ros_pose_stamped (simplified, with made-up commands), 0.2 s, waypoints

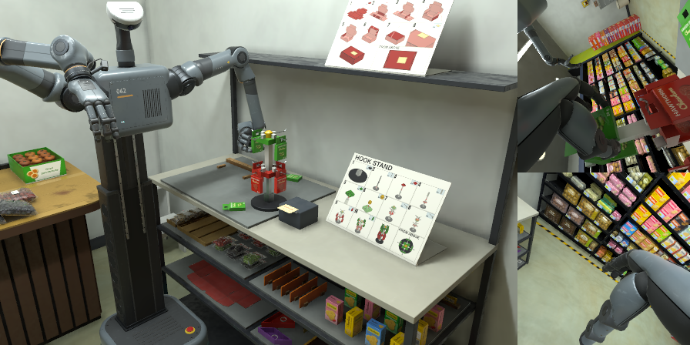R 525 -303 520, 0 0 -100, 100 0 0, 96, tips 17 -13 122, 29 106 123, 6 107 125, -18 107 121. L 259 451 252, 99 2 -15, -5 98 -19, 37, tips 17 -11 124, 27 -83 125, 6 -45 64, -14 -43 56. Base. Camera 1615 -706 806, -71 61 -35, 66 75 -1
right_pose: {position: {x: 0.5246, y: -0.3033, z: 0.5201}, orientation: {x: -0.707, y: -0.707, z: 0.000, w: 0.000}}
right_gripper: {position: 0.0960}
right_thumb: {thumb_x: 0.0168, thumb_y: -0.0127, thumb_z: 0.1219}
right_index: {index_x: 0.0291, index_y: 0.1060, index_z: 0.1235}
right_middle: {middle_x: 0.0056, middle_y: 0.1070, middle_z: 0.1246}
right_ring: {ring_x: -0.0180, ring_y: 0.1068, ring_z: 0.1211}
left_pose: {position: {x: 0.2595, y: 0.4506, z: 0.2519}, orientation: {x: -0.082, y: 0.755, z: -0.054, w: 0.648}}
left_gripper: {position: 0.0367}
left_thumb: {thumb_x: 0.0169, thumb_y: -0.0107, thumb_z: 0.1237}
left_index: {index_x: 0.0268, index_y: -0.0831, index_z: 0.1252}
left_middle: {middle_x: 0.0056, middle_y: -0.0447, middle_z: 0.0635}
left_ring: {ring_x: -0.0136, ring_y: -0.0432, ring_z: 0.0560}
base: {forward: 0.0000, left: 0.0000, turn_left: 0.000}

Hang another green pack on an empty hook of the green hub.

right_pose: {position: {x: 0.5249, y: -0.3032, z: 0.5208}, orientation: {x: -0.707, y: -0.707, z: 0.000, w: 0.000}}
left_pose: {position: {x: 0.2147, y: 0.4507, z: 0.2529}, orientation: {x: -0.082, y: 0.757, z: -0.053, w: 0.646}}
left_gripper: {position: 0.0509}
left_thumb: {thumb_x: 0.0168, thumb_y: 0.0000, thumb_z: 0.1237}
left_index: {index_x: 0.0279, index_y: -0.0924, index_z: 0.1252}
left_middle: {middle_x: 0.0056, middle_y: -0.0441, middle_z: 0.0730}
left_ring: {ring_x: -0.0134, ring_y: -0.0401, ring_z: 0.0654}
base: {forward: 0.0006, left: 0.0000, turn_left: 0.000}
